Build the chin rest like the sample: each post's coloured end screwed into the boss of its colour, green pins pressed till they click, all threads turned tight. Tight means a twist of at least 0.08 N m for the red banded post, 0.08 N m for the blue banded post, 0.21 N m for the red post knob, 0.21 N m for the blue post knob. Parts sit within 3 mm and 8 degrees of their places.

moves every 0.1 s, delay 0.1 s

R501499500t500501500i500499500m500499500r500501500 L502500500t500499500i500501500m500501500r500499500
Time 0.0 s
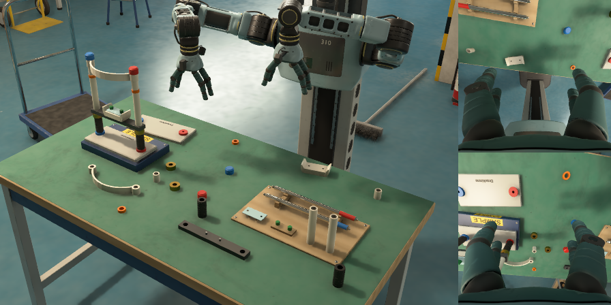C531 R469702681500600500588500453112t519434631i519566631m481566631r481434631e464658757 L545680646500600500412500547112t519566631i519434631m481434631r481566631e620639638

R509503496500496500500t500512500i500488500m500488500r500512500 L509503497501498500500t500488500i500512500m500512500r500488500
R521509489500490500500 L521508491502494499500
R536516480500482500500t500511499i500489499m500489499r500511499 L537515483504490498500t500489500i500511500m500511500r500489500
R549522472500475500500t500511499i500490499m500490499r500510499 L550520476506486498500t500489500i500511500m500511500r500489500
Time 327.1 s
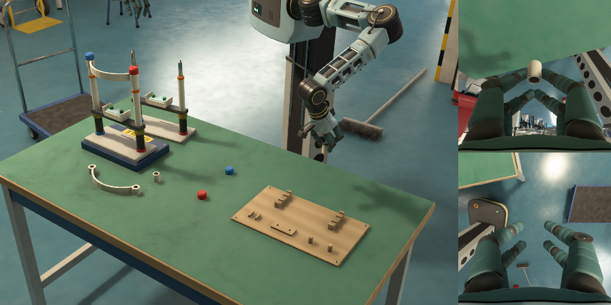C531 R407683828500600500430500571029t518477631i519523631m481523631r481478631e473637865 L578724635535591523443501582015t519515630i519484630m481495627r481505627e617636656

L431466543501485501500
L431466543501485501500t500482493i500529485m500518490r500483490
L432466543501485501500
L432466543501485500500
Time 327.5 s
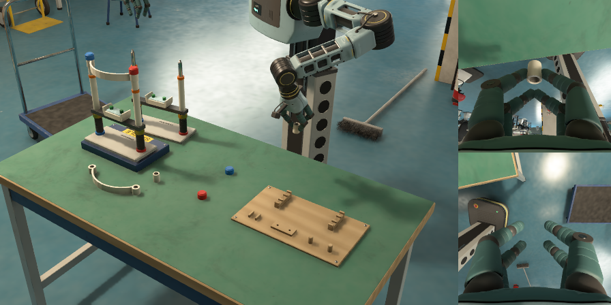C531 R407683828500600500430500571029t518477631i519523631m481523631r481478631e473637865 L555713649530591528430501572015t519515630i519484630m481495627r481505627e610639651

L432466543501485500500t500483493i500527486m500516491r500484491
L431466543502485500500r500485492
L431465543502485501500t500484493i500526487m500515491r500486492
L431465543501485501500i500525488m500514492e441503483
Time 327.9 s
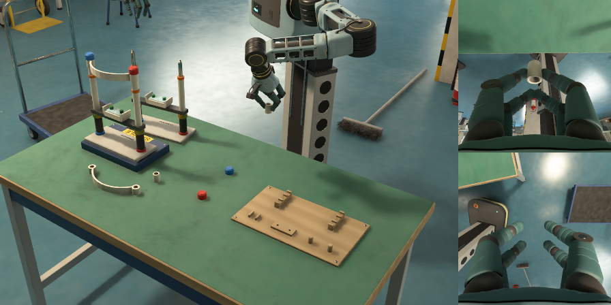C531 R407683828500600500430500571029t518477631i519523631m481523631r481478631e473637865 L532702663526591533420501559015t519515631i519484630m481495628r481505627e597642644

L432465544501485501500
L432465543501485500500t500485494r500486493
L432465544501485500500
L431465543501485501500
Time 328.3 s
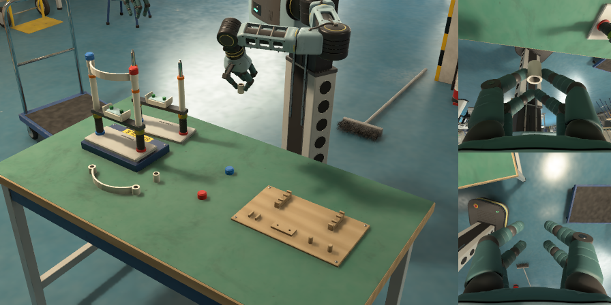C531 R407683828500600500430500571029t518477631i519523631m481523631r481478631e473637865 L510691677520591537411501546015t519515631i519484630m481495628r481505627e577643639

L431465544501485501500
L432466543500485501500e431486516
L433466544500485501500i500524489m500513493r500487493
L434467543500485501500
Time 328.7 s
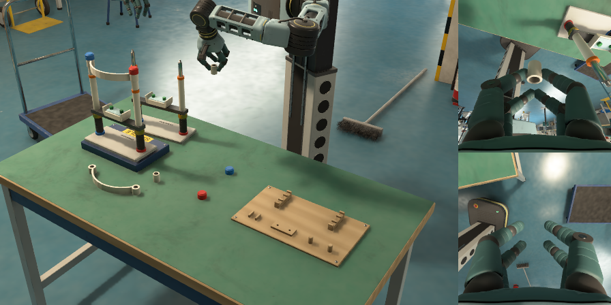C531 R406683828500600500430500571029t518477631i519523631m481523631r481478631e473637865 L487680691514591540405501531015t519515631i519484630m481495628r481505628e554641642

L436467541501485501500
L440471538501486501500
L453486531501489501500
L468502522500492501500
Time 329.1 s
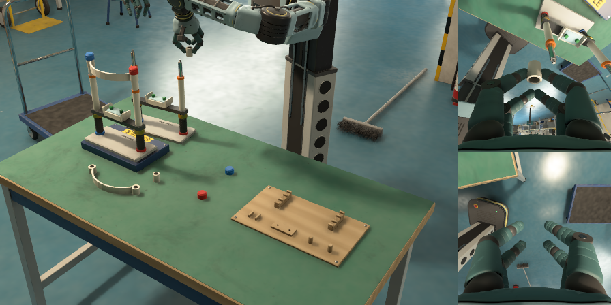C531 R406683828500600500430500571029t518477631i519523631m481523631r481478631e473637865 L466670704507591541401501515015t519515631i519484631m481495628r481505628e534635651

L483508512
L493507505
hold
hold
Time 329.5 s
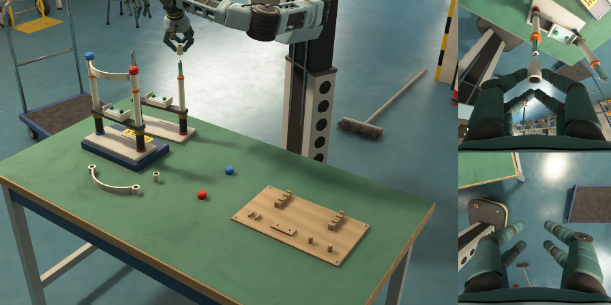C531 R406683828500600500430500571029t518477631i519523631m481523631r481478631e473637865 L460672708505591542401501510015t519515631i519484631m481495628r481505628e527635656

hold
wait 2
L502499499t500486494m500512493r500488493
L503498498
hold
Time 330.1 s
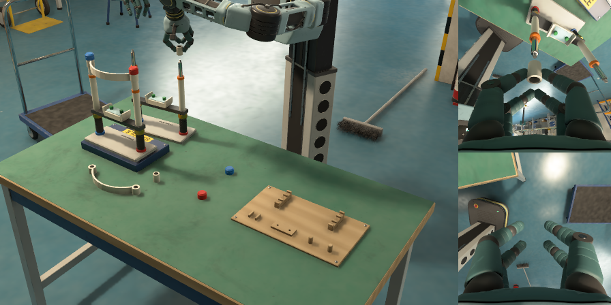C531 R406683828500600500430500571029t518477631i519523631m481523631r481478631e473637865 L460672708504591542401500510015t519515630i519484631m481494628r481505628e527635656

hold
Li500525488m500513493r500487493
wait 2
L501501500
L501503500
L501506499
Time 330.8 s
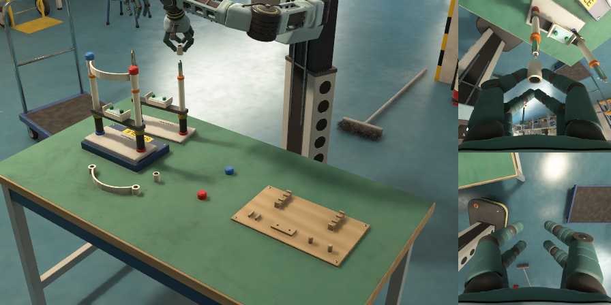C531 R406683828500600500430500571029t518477631i519523631m481523631r481478631e473637865 L460672708504591542401500510015t519515631i519484630m481494628r481505627e528635656

L501507499
L501507499
L501507499
L501507500
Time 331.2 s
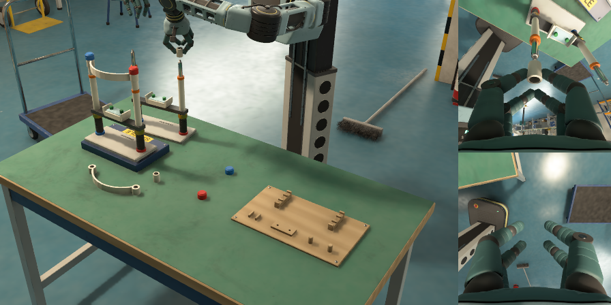C531 R406683828500600500430500571029t518477631i519523631m481523631r481478631e473637865 L460674708504591542401500510015t519515631i519484630m481494628r481505627e528636656

L501507500
L501507500
L502507499
L502507499
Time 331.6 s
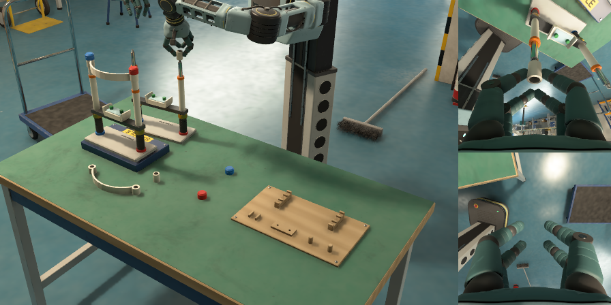C531 R406683828500600500430500571029t518477631i519523631m481523631r481478631e473637865 L459676708504591542401500510015t519515631i519484630m481494628r481505627e528637656

L502507499
L502507500
L501507500
L501505500
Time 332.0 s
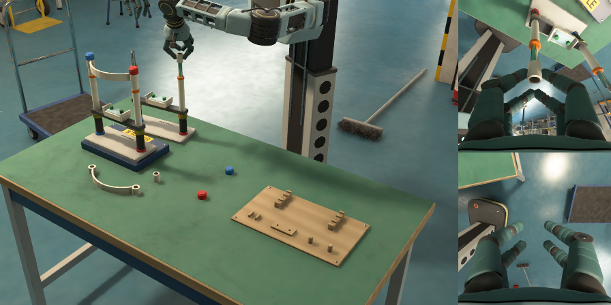C531 R406683828500600500430500571029t518477631i519523631m481523631r481478631e473637865 L460679708504591542401500510015t519515631i519484630m481494628r481505627e528638656

hold
hold
hold
L502514500
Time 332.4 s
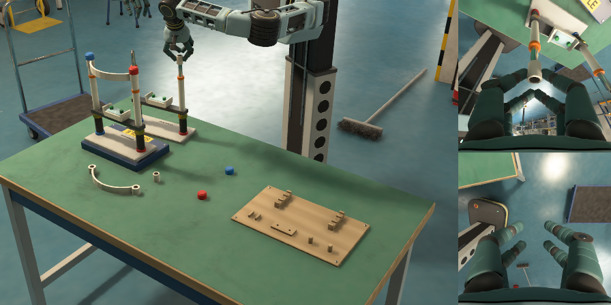C531 R406683828500600500430500571029t518477631i519523631m481523631r481478631e473637865 L459680708504591542401500510015t519515630i519484630m481494628r481505627e528639656

L502527500
L502534499
L501530499
L501519500
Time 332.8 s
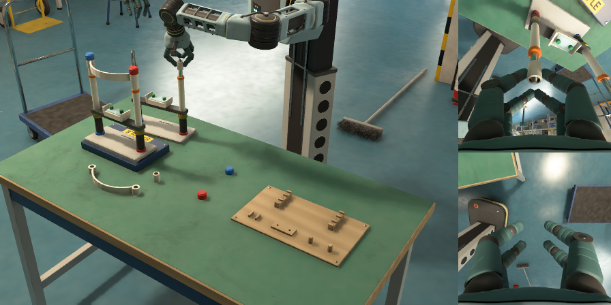C531 R407683828500600500430500571029t518477631i519523631m481523631r481478631e473637865 L460687708505591542401500510015t519515630i519484630m481494628r481505627e528642655

Li500526487m500514492
L502503500
hold
hold
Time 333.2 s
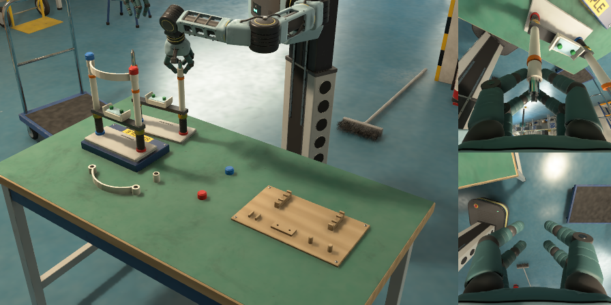C531 R407683828500600500430500571029t518477631i519523631m481523631r481478631e473637865 L459692708504591542401500510015t519515630i519484630m481494628r481505627e528644655

hold
Lt500493498i500514495m500507497r500493497
L501501500t500501500i500501500m500499500r500499500
Lt500502500i500498500m500498500r500502500
Lt500504500i500496500m500496500r500504500
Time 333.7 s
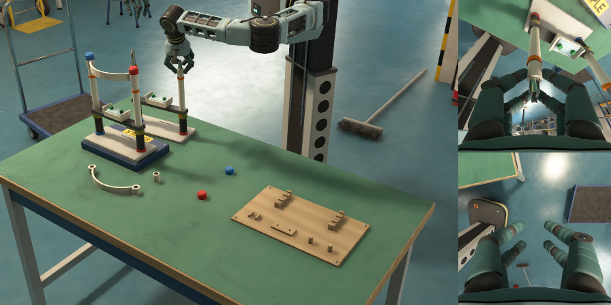C531 R407683828500600500430500571029t518477631i519523631m481523631r481478631e473637865 L460692708504591542401500510017t519517631i519484631m481493628r481506628e528644655

Lt500510500i500490500m500487501r500514501
L502499497t500511500i500489500m500484502r500516502
L501493485t500506500i500494500m500486502r500515502
L501487471499500500500m500491502r500510502
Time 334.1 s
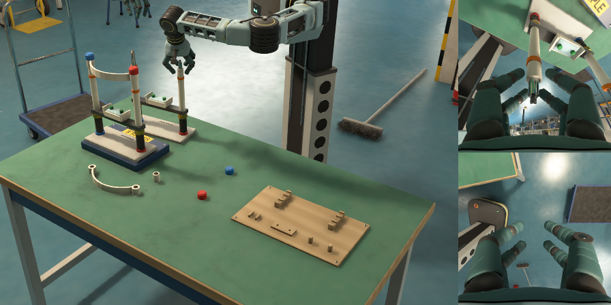C531 R406683828500600500430500571029t518477631i519523631m481523631r481478631e473637865 L459692708504591542401500510034t519526631i519475631m481483629r481517629e528644655

L507485456498498501500m500495501
L517489447495496501500m500497501
L535502444491492501500
L552516446488489500500r500501500e556495470
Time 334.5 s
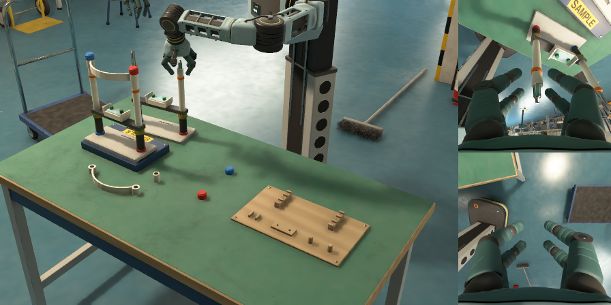C531 R406683828500600500430500571029t518477631i519523631m481523631r481478631e473637865 L461688696503592540400500508038t519527631i519473631m481474631r481526631e533642652

L563525449486487499500
L567529450485486499500
L568530451484486498500
L567531451484486497500
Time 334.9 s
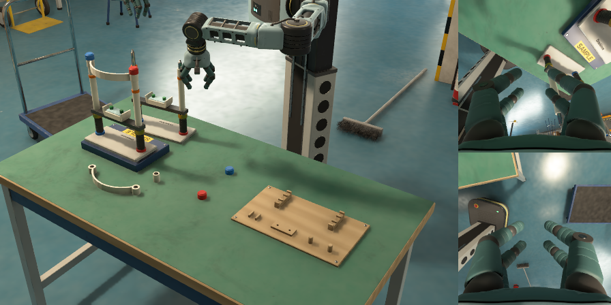C531 R407683828500600500430500571029t518477631i519523631m481523631r481478631e473637865 L478695678498596526400499494038t519527631i519473631m481474631r481527631e553641642

L565530453485486497500
L562529455486487496500
L553524462487489496500
L542519470490491497500
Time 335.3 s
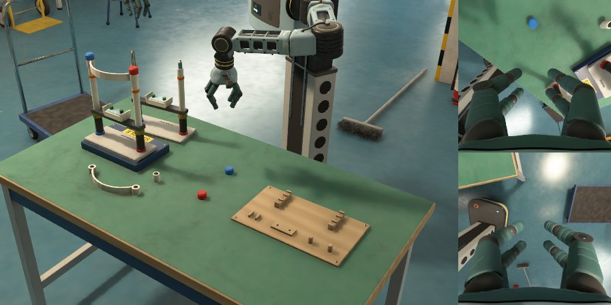C531 R407683828500600500430500571029t518477631i519523631m481523631r481478631e473637865 L499705661497600509402499479038t519527631i519473631m481474631r481527631e575643639

L527512482493494498500
hold
hold
hold
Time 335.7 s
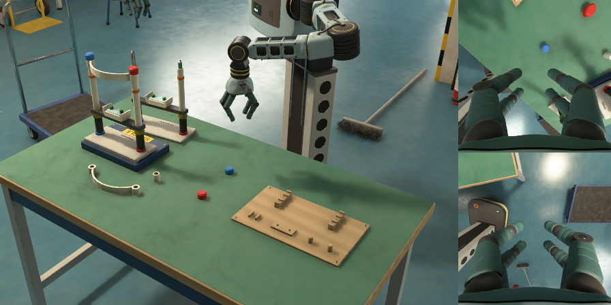C531 R407682828500600500430500571029t518477631i519523631m481523631r481478631e473637865 L509710653499600500404499471038t519527631i519473631m481474631r481527631e584643640

L501500500
hold
B502500500
B509498500
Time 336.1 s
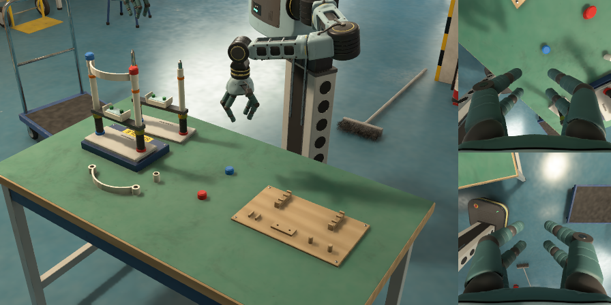C531 R407683828500600500430500571029t518477631i519523631m481523631r481478631e473637865 L509710653500600499404499470038t519527631i519473631m481474631r481527631e585643640

B518495500
B528493500
B536491499
B544489499
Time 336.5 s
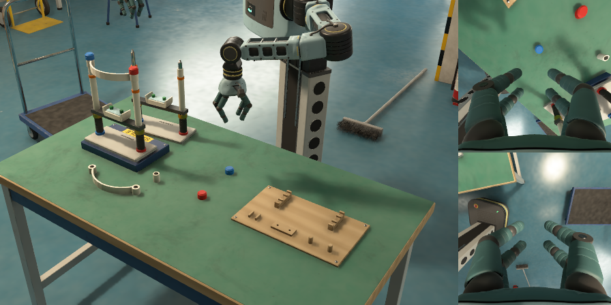C531 R398682826500600500430500571029t518477631i519523631m481523631r481478631e466637863 L501710651499600499404499471038t519527631i519473631m481474631r481527631e577643639

B549487499
B554486500
B556486499
B556486499
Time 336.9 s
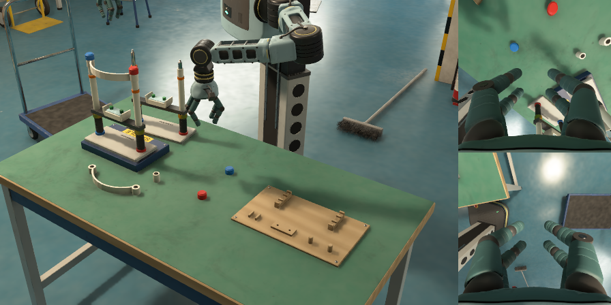C531 R376682821500600500430500571029t518477631i519523631m481523631r481478631e446637858 L479710646500600499404499471038t519527631i519473631m481474631r481527631e557643634

B555486499
B553486500
B548487500
B542489500
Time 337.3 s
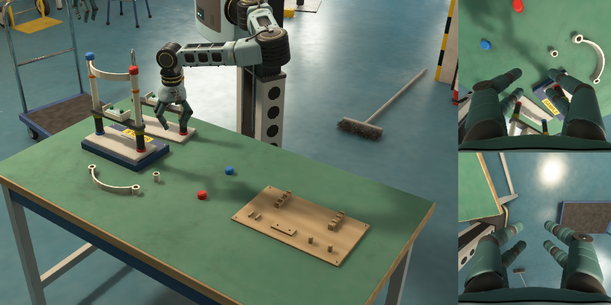C531 R353683816500600500430500571029t518477631i519523631m481523631r481478631e422637853 L455710640500600499404500471038t519527631i519473631m481474631r481527631e533643628

B535492499
B526494499
B516496500
B507498500
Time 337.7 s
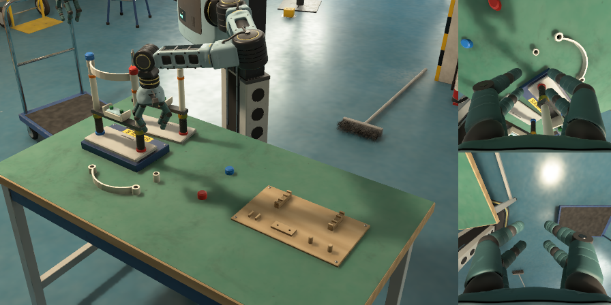C531 R339683813500600500430500572029t518477631i519523631m481523631r481478631e407637850 L441710637500600499404500471038t519527631i519473631m481474631r481527631e517643624

hold
hold
hold
hold
